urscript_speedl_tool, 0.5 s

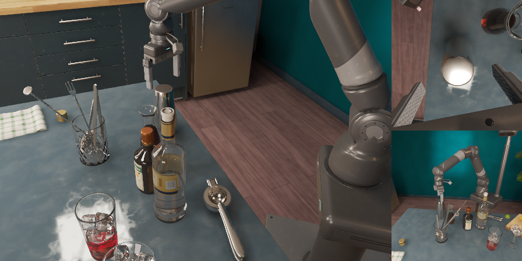R -91 488 961, 1 100 0, -65 0 -76, 110. Camera 689, 1 58 81, 100 -2 0

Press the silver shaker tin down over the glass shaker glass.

speedl(in_tool([-0.001, 0.001, 0.108, 0.00, 0.00, 0.00]), a=5)
rq_move(42)
